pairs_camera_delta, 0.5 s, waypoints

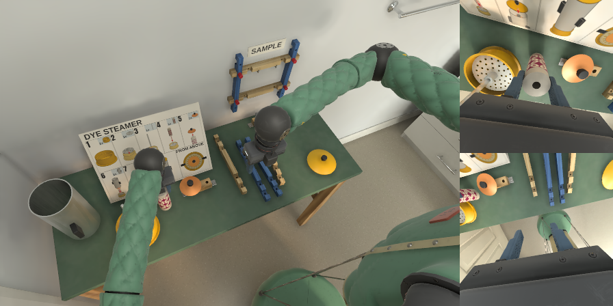R 89 38 851, -6 52 85, 91 -31 26, 56. L -244 138 988, -6 53 85, 92 -31 26, 47. Base. Camera 1051, 6 -52 -85

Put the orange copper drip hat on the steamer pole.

R: position x=-69 y=+10 z=+42 rotation rx=+0.0 ry=-0.1 rz=-0.3 | L: position x=-3 y=-34 z=-84 rotation rx=+0.0 ry=+0.1 rz=+0.0 grip=-6
